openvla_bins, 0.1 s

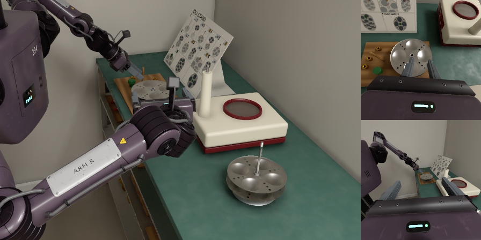R -49 -60 994, -19 -44 88, 98 -8 16, 110. L -158 -176 1593, 67 53 51, 22 51 -83, 36. Base. Camera 837, 4 -85 -52

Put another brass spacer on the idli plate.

128 128 128 128 128 128 255 121 122 145 128 122 124 84 128 128 128
